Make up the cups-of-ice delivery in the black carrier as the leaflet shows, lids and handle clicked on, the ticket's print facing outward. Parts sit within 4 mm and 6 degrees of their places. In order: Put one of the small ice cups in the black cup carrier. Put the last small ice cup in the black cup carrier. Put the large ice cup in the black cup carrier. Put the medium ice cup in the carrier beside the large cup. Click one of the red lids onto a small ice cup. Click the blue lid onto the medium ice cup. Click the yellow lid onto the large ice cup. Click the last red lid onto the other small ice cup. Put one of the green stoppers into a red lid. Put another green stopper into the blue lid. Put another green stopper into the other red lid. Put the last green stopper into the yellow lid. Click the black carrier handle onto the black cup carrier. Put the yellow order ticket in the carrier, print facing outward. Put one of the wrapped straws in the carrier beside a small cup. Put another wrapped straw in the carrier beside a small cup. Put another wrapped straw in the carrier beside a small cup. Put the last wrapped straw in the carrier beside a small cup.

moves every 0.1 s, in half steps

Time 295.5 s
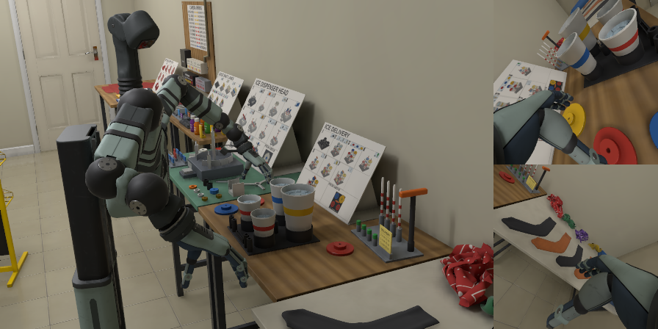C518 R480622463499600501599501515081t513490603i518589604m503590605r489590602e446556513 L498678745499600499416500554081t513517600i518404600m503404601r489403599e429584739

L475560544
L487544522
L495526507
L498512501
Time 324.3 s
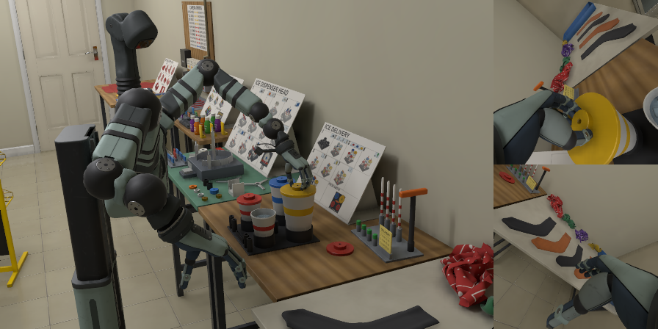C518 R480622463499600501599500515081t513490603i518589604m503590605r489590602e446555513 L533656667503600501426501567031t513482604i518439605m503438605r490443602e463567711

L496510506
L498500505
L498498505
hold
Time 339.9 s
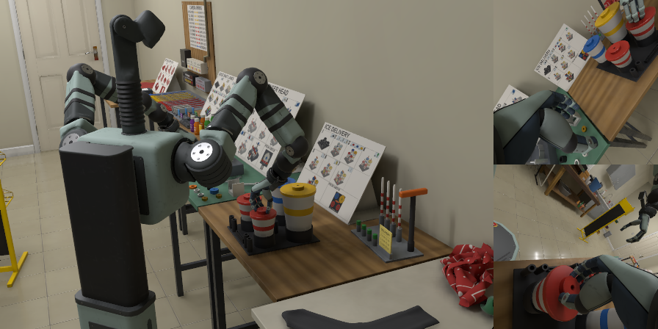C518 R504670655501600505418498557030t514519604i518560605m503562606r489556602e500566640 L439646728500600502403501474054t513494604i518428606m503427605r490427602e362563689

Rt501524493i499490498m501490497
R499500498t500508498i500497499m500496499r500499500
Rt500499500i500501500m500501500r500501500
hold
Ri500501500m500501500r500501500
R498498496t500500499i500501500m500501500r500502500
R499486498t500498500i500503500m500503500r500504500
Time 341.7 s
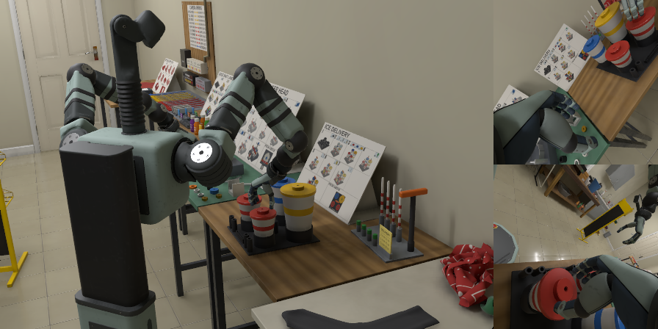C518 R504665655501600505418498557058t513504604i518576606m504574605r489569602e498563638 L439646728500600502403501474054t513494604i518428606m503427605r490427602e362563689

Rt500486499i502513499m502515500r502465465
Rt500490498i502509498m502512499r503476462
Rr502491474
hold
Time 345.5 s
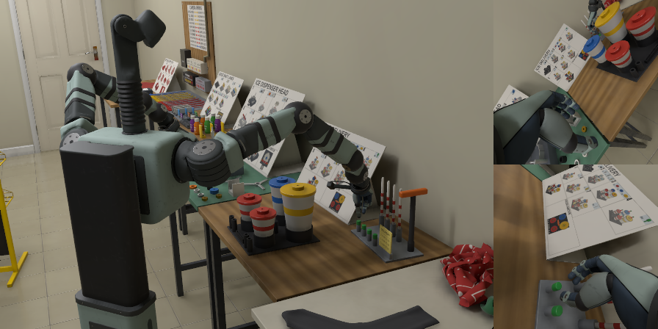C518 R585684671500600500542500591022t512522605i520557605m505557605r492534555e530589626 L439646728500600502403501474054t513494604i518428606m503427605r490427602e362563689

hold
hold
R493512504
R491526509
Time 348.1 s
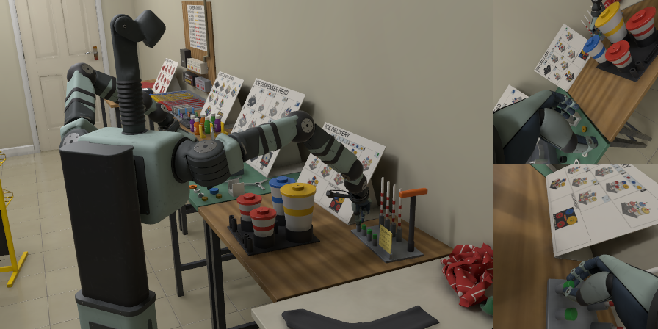C518 R584692672499600500542500591009t513529605i520551605m506550606r492534552e531596626 L439646728500600502403501474054t513494604i518428606m503427605r490427602e362563689

R498474501
R496448500500498500500
R487430500
R479422502
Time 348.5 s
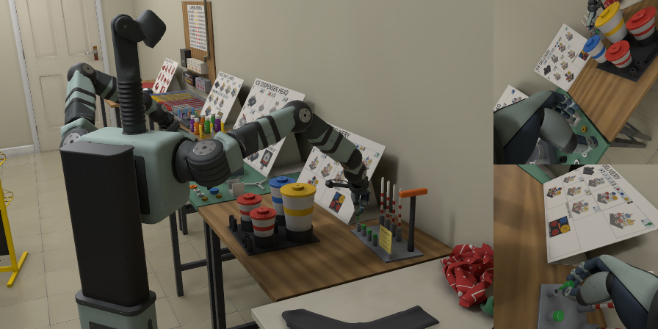C518 R582681672499600501541500591009t513529605i520551606m506550606r492534551e530588626 L440646728500600502403500474054t513494604i518428606m503427605r490427602e362563689

R462412506
R450404507
R441402507
R435404508t500505498i500497499m499496498r500501499
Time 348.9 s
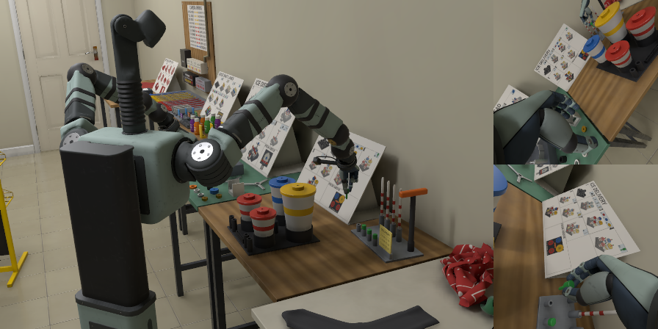C518 R574664674500600501542499591009t513530605i520551606m506550606r492534551e520570626 L439646728500600502403500474054t513494604i518428606m503427605r490427602e362563689

R427412510t500506498e427426506
R417424513r500501499
R405438517
R397452518t500505499m500497499r500500499
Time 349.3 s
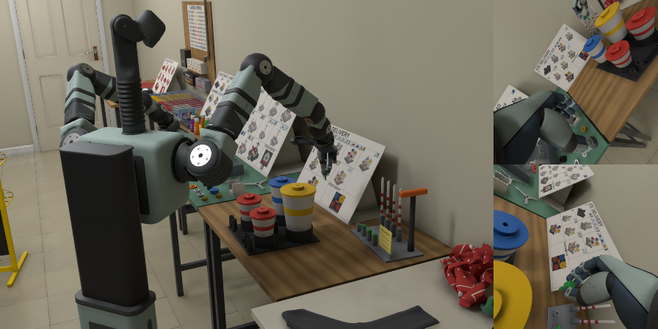C518 R554646678500600501542499591008t513530605i520551605m505550605r492535550e504554626 L439646728500600502403501474054t513494604i518428606m503427605r490427602e362563689

R395464518
R390472518
R390478518r500500501
R390484518
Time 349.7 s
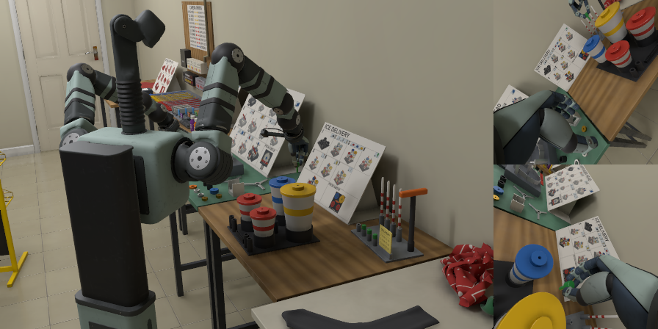C518 R531641682500600501542499591009t513529605i520551605m505550605r492535550e484547626 L439646728500600502403501474054t513494604i518428606m503427605r490427602e362563689

R390496518500498500500e420488500
R390510518t500506498e442490491
R394528516r500500499e471494492
R402544514e493502504
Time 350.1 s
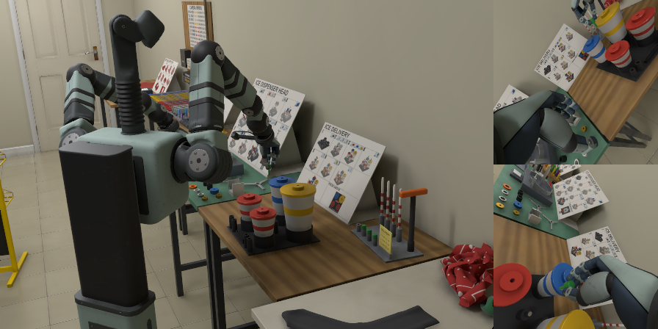C518 R508645686500600500542500591008t513529605i520551605m505550605r492535550e471544625 L439646728500600502403501474054t513494604i518428606m503427605r490427602e362563689

R415558514e511512521
R428566512e522524534
R448554508e525524532
R466536504e523520524
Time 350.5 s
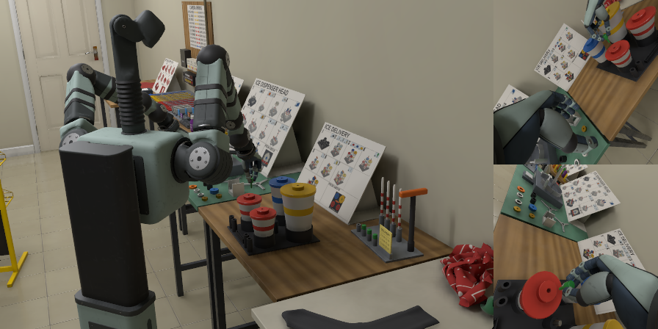C518 R495657688500600500542500591008t513529605i520551605m505550605r492535550e474548630 L439647728500600502403501474054t513494604i518428606m503427605r490427602e362563689

R482518500e521512514
R492508497e518508509
Re513504504
hold
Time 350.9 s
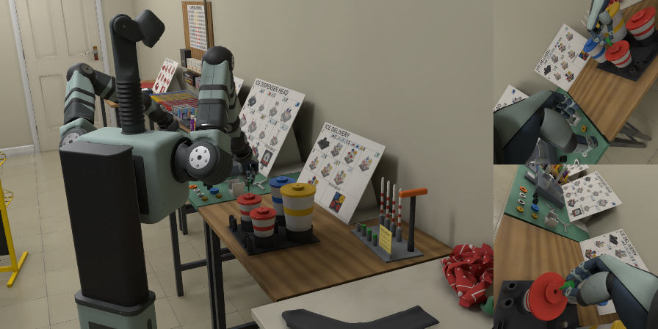C518 R493659688500600500542500591008t513529605i520551605m505550605r492535550e477549632 L439646728500600502403501474054t513494604i518428606m503427605r490427602e362563689

hold
hold
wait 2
R504500496
hold
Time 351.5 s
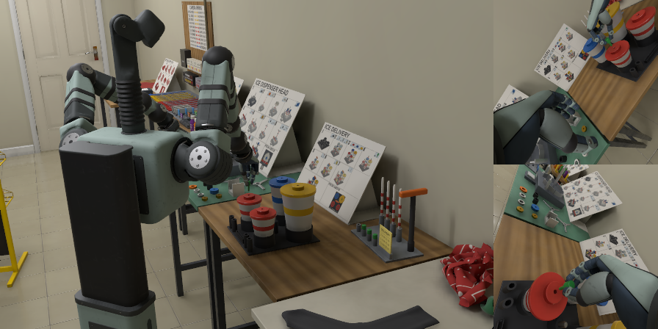C518 R493659688500600500542500591008t513529605i520551605m505550605r492535550e478549632 L439646728500600502403501474054t513494604i518428606m503427605r490427602e362563689

hold
hold
R499504494
R500508491502500499500
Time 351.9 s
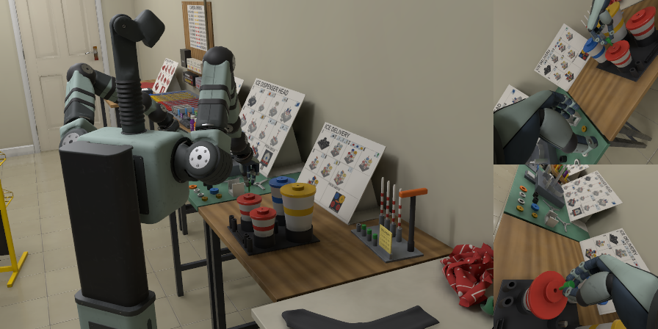C518 R493660688500600500542500591008t513529605i520551605m505550605r492535550e478549632 L439646728500600502403501474054t513494604i518428606m503427605r490427602e362563689

R501508493
R501506497
hold
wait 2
R499500498i499497499
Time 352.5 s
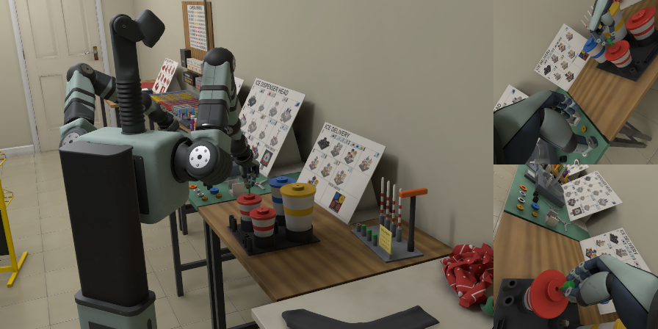C518 R493661688500600501542499591008t513529605i520551605m505550605r492535550e478550633 L439646728500600502403501474054t513494604i518428606m503427605r490427602e362563689

R497502499
R499506498
R499506498t500505499
R501508497t500504499
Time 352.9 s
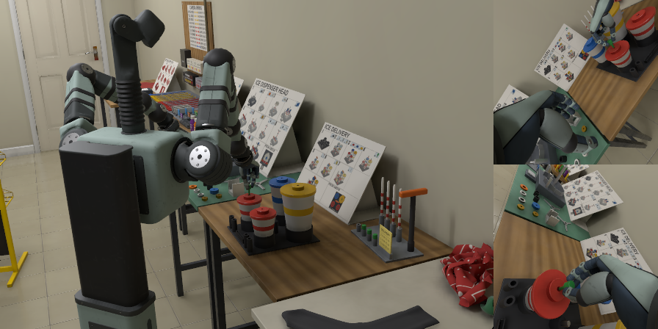C518 R493662688500600501542499591008t512529605i520550605m505550605r492535550e478551634 L439646728500600502403501474054t513494604i518428606m503427605r490427602e362563689

R501510497r500500501
R501514497t500505499i500498499m500498499
R499516498
R499518498
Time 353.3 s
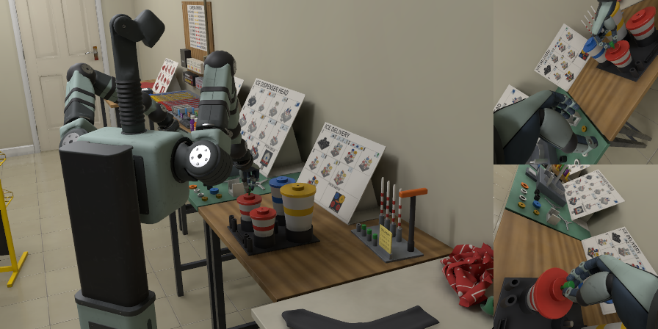C518 R493665688500600501542499591009t512529605i520550605m505550605r492535551e478553636 L439646728500600502403501474054t513494604i518428606m503427605r490427602e362563689

R501518497
R501510497
hold
hold
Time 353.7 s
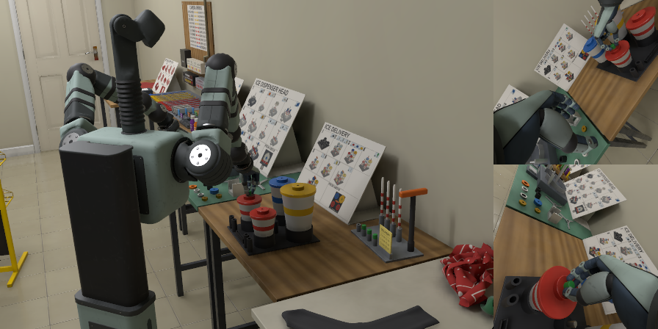C518 R493667688500600501542499591009t512529605i520550605m505550605r492535551e479555638 L439646728500600502403501474054t513494604i518428606m503427605r490427602e362563689

Rt500504499
Rt500501500i500499500m500499500
R501496497t500499500i500501500m500501500
hold
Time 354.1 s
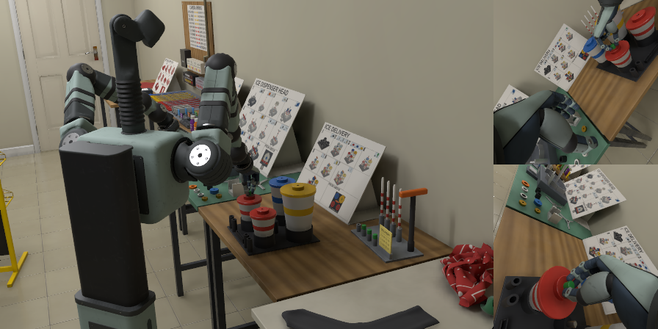C518 R493667688500600501542499591010t512528605i520551605m505550606r492535551e479555638 L439646728500600502403501474054t513494604i518428606m503427605r490427602e362563689

Rt500499500i500501500m500501500
R501496497t500499500i500502500m500501500
R509476495t500497500i500503500m500503500
R524452490500502500500t500493500i500507500m500507500r500500501
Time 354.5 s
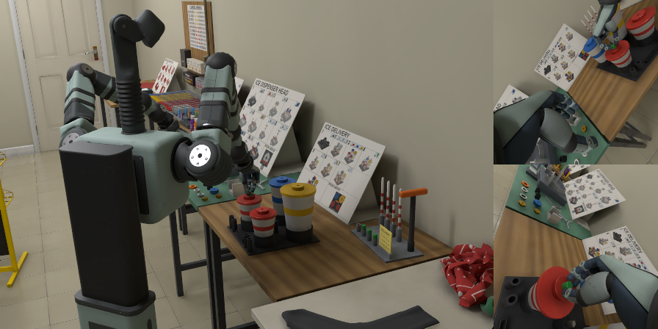C518 R493666688500600501542499591012t512527605i520552605m505552605r492535551e479553636 L439646728500600502403501474054t513494604i518428606m503427605r490427602e362563689

R550440484500506500500t500492499i500508500m500508499r500499503
R573440476500508500500m500505499r500499504
R589448473500508500500i500502500m500503500
R597460471500508500500t501499500r500500502
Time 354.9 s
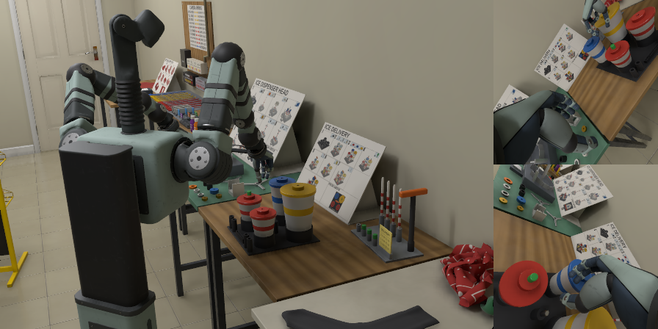C518 R507653684500600501546499589028t512519604i520560605m505559605r492534554e486546624 L439646728500600502403501474054t513494604i518428606m503427605r490427602e362563689

R602474471498510501500
R602482471500510500500
R601484469500508500500
R601484469500508500500
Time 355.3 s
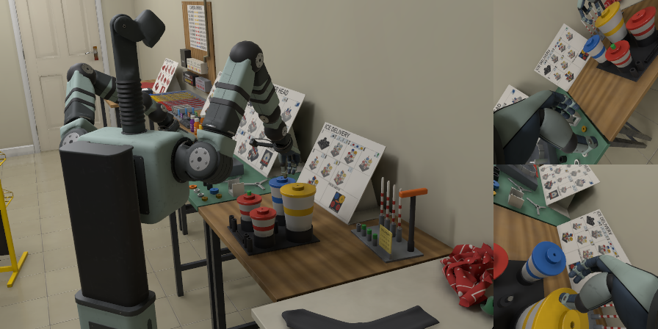C518 R529649678500600501551499586028t513519604i520560605m505560605r492534555e499545616 L439646728500600502403501474054t513494604i518428606m503427605r490427602e362563689

R601488469500510500500
R601494469499510498500
R602506471499510498500
R600516472500510500500
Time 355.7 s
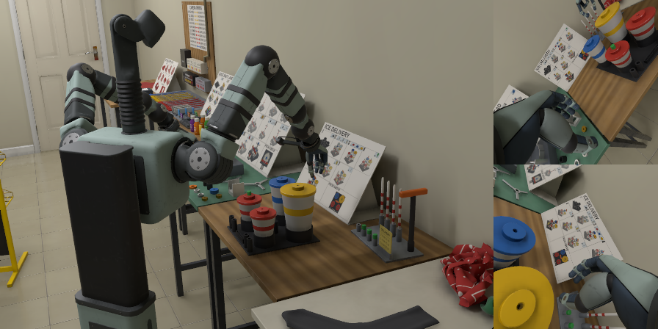C518 R551648672500600500557500582028t513519604i520560605m505560605r492534555e509549611 L439646728500600502403501474054t513494604i518428606m503427605r490427602e362563689

R596532472500510500500
R588546474500510500500
R579560475500512500500
R570570478502510499500
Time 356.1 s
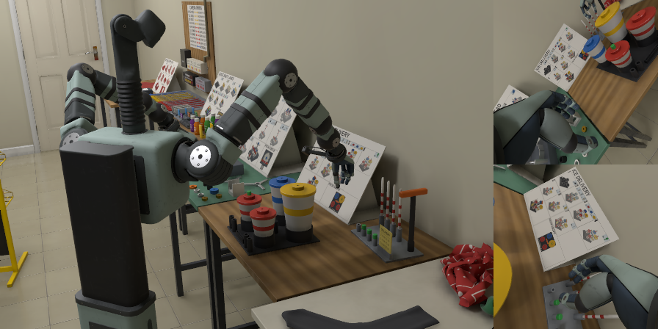C518 R570658667499600500563500577028t513519604i520560605m505560605r492534555e521559611 L439646728500600502403501474054t513494604i518428606m503427605r490427602e362563689

R560580481502510499500
R551584485500510500500
R543584487500508500500
R535576489501508497500
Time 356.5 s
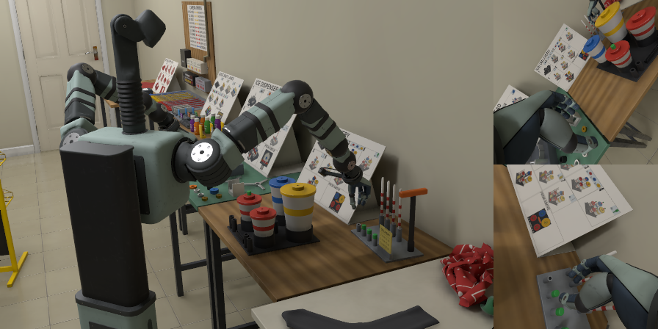C518 R582676663499600500568501573028t513519604i520560605m505560605r492534555e530574615 L439646728500600502403501474054t513494604i518428606m503427605r490427602e362563689

R523554493501506497500
R512532494
R504516496
R501506497500502500500
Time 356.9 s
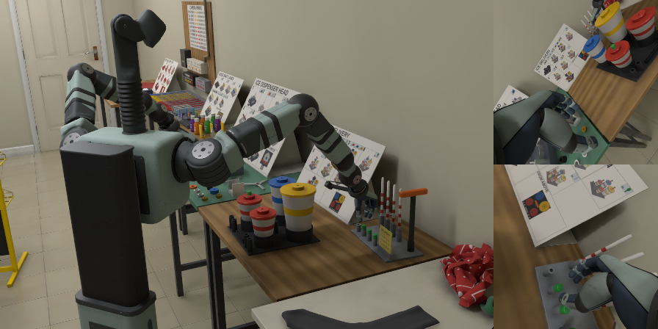C518 R586685662500600500570500571028t513519604i520560605m505560605r492534555e533582616 L439646728500600502403501474054t513494604i518428606m503427605r490427602e362563689

hold
R497498499
hold
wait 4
R496496500
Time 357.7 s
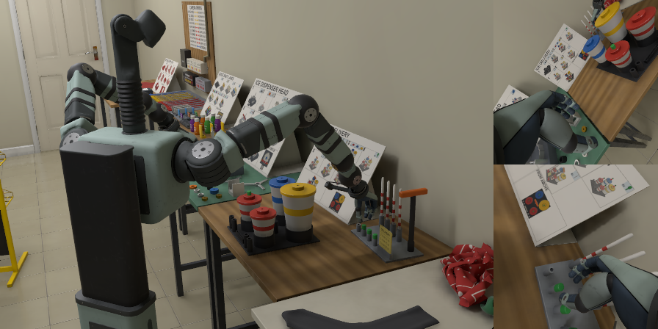C518 R586685662500600500571500571028t513519604i520560605m505560605r492534555e533582616 L439646728500600502403501474054t513494604i518428606m503427605r490427602e362563689

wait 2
R497498499
hold
R498504501t500503500i500498500m500497500
R499516503502500499500i499500500m500499499
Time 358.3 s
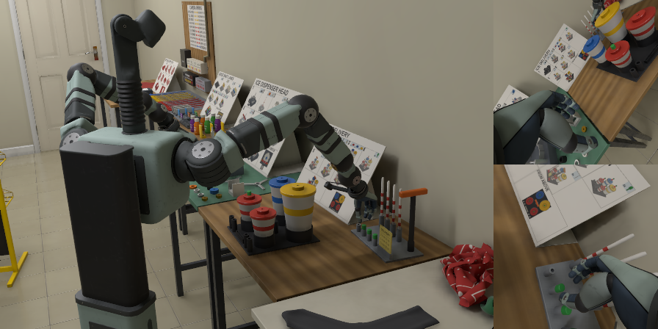C518 R586686663500600500571500571026t513520604i520559605m505559605r492534555e533583617 L439646728500600502403501474054t513494604i518428606m503427605r490427602e362563689

R500526504t500506499i499498500m500497499r500500498
R499528503t500501500i500498500m500498500r500500501
R497524499t500502499i501500500m500500501r500500501
R496512497t500504499i500499500m500499500r500500499
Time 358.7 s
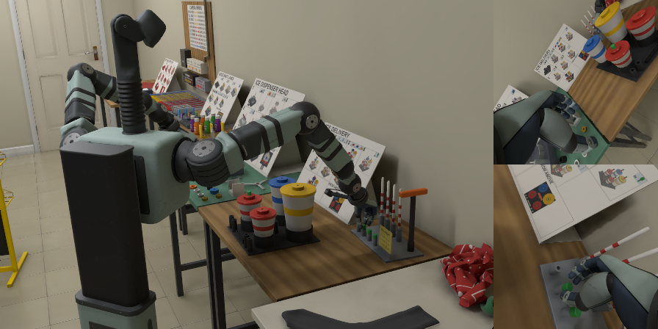C518 R586692663500600500571500571022t513524604i520558605m505557605r492534555e534588618 L439646728500600502403501474054t513494604i518428606m503427605r490427602e362563689

R497502499t500498500i500501500m500501500r500500501
Rt500502500i500499500m500498500r500500499
Rt500502500i500498500m500498500r500500498
hold
Rt500497501i500499500m500501500r500500501
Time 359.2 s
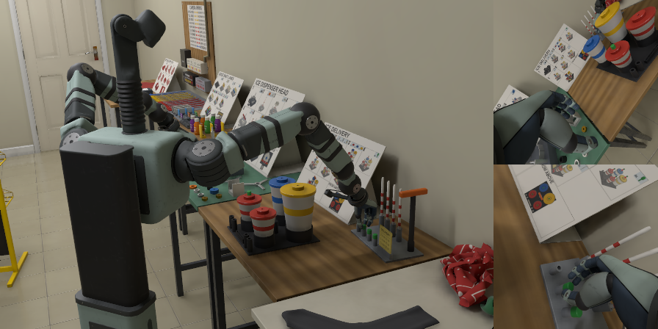C518 R586692663500600501571500571017t513526604i520556605m505555605r492534553e534588618 L439646728500600502403501474054t513494604i518428606m503427605r490427602e362563689

hold
hold
R499500498t500503500i500498500m500496500
R499502498t500505500i500496500
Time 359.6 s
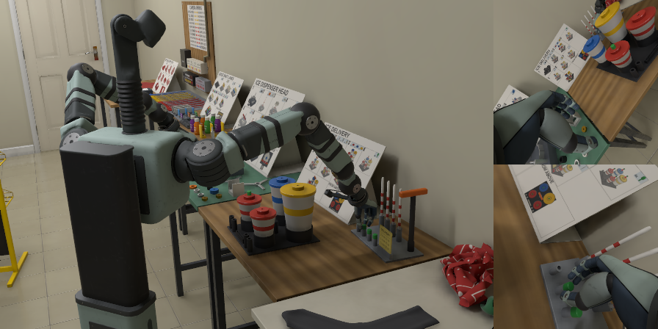C518 R586692663500600501571500571020t513523605i520556605m505556605r492534555e534588618 L439646728500600502403501474054t513494604i518428606m503427605r490427602e362563689

Rm500496500
Rt500504500i500496500m500495500
Rt500504500i500496500
Rt499500500i500496500m500495500
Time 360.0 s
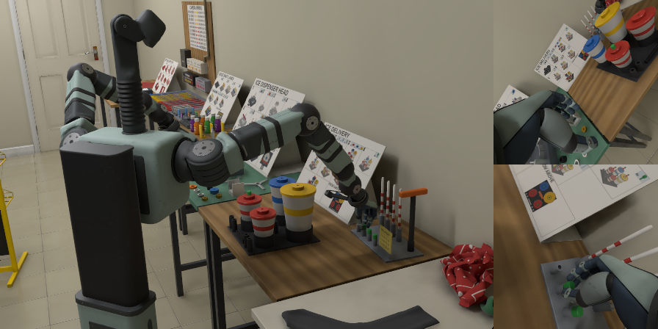C518 R586692663500600501571500571011t513528605i520551605m505550605r492534555e534589618 L439646728500600502403501474054t513494604i518428606m503427605r490427602e362563689

Ri500496500m501500500
Rt500504499i499500500m500499499
Rt501510498i500500499m500498499r500500499
Rr500500497
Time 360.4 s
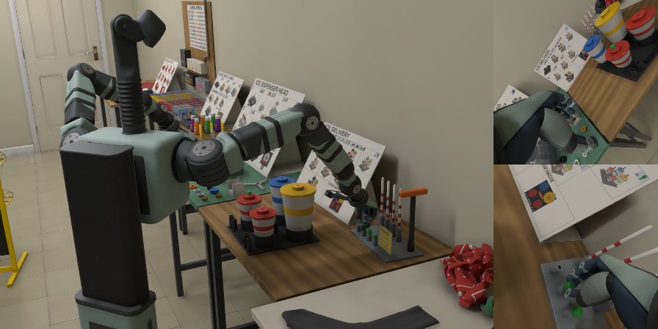C518 R586692663500600501571500571009t513528605i520550605m505550605r492534555e534589618 L439646728500600502403501474054t513494604i518428606m503427605r490427602e362563689

Rt501507498i500498499m500497499
hold
Rm500496498r500500498
Rr500500498
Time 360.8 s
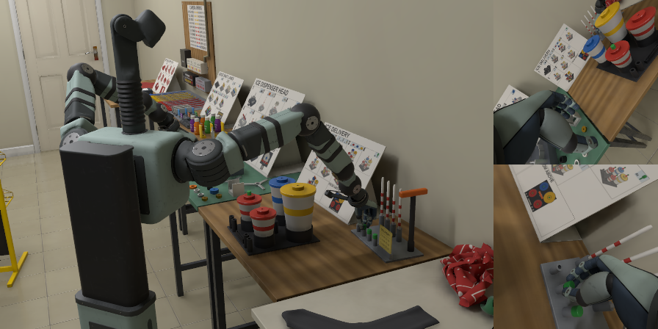C518 R586692663500600500571500571009t513529605i520550605m505550605r492534552e534589618 L439646728500600502403501474054t513494604i518428606m503427605r490427602e362563689

R497484499
R497460499
R492440502497498499500r500501499
R480430505
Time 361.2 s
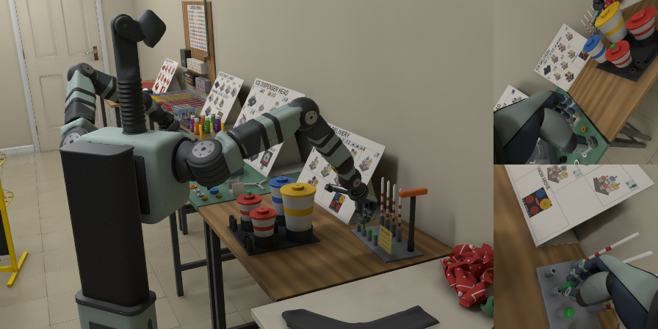C518 R586685664500600500570500571009t513529605i520550605m505550605r492534550e533583617 L440646728500600502403500474054t513494604i518428606m503427605r490427602e362563689

R461428515500500500500
R438426529
R421430540
R411438545
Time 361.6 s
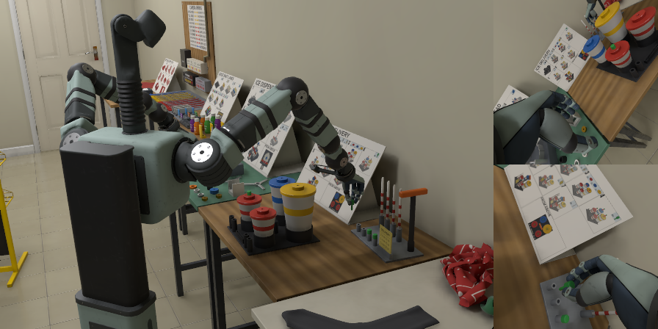C518 R575670670500600500570499571008t513529605i520550605m505550605r492535550e525569618 L439646728500600502403500474054t513494604i518428606m503427605r490427602e362563689

R407448547
R405452548
R405454548
R405454548
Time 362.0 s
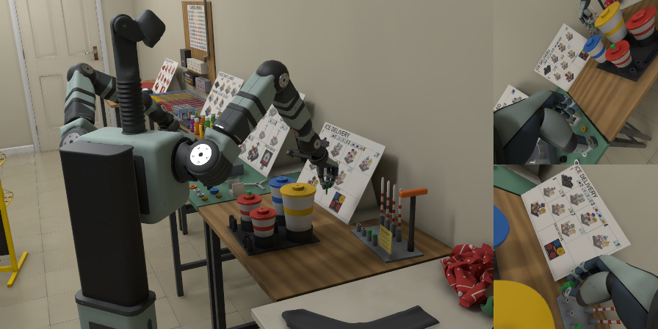C518 R555660680500600500570500571008t513529605i520550605m505550605r492535550e512558623 L439646728500600502403501474054t513494604i518428606m503427605r490427602e362563689

R405454548
R405454548500498500500
R407456547
R409460546
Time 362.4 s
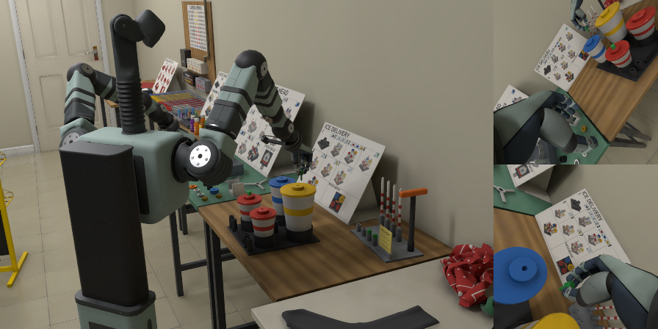C518 R536651690501600500570500571008t513529605i520550605m505550605r492535550e498552627 L439646728500600502403501474054t513494604i518428606m503427605r490427602e362563689

R422476537
R444496526
R468508516
R484510508
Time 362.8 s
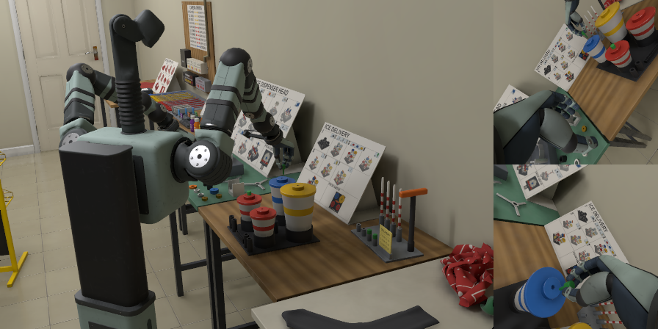C518 R523649697501600500570500571008t513529605i520550605m505550605r492535550e489551630 L439646728500600502403501474054t513494604i518428606m503427605r490427602e362563689

hold
hold
hold
R499500498
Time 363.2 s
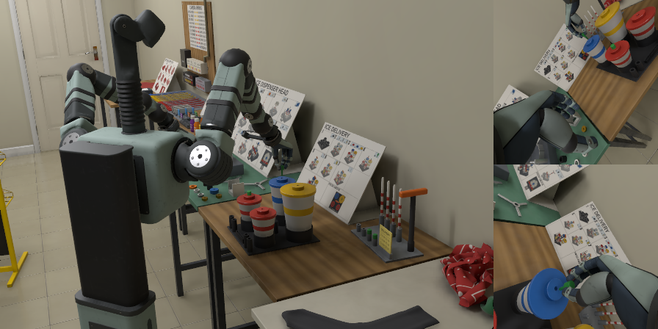C518 R522649697501600500570500571008t513529605i520550605m505550605r492535550e489551631 L439646728500600502403501474054t513494604i518428606m503427605r490427602e362563689

R499500498
hold
hold
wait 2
R502500495
